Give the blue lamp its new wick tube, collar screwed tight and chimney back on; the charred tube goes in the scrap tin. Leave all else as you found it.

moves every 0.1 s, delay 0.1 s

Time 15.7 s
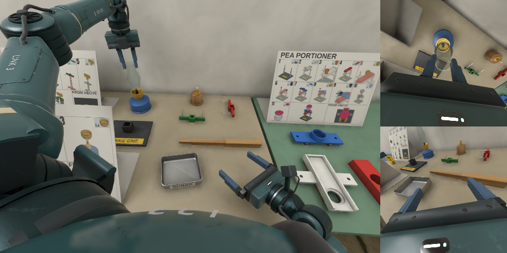C546 R535612315448524582584500554110e586610199 L438577407500600500597500523035e424530333 E532546

L525500486
L538508481
L544514478e493500496
L545518477500501499500
L542526478
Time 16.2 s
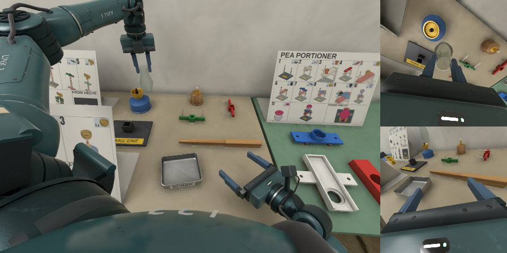C546 R535612315448524582584500554110e586610199 L455579397499600500597501522035e421529332 E532546

L536534480
L528541485
L520543489
L512538494
L506529497
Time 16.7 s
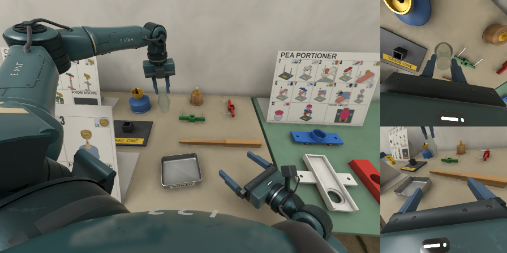C546 R535612315448524582584500554110e586610199 L471599389500600500598500522035e422534333 E532546

L502519499
L500511500
L499505500
hold
L500501500
hold
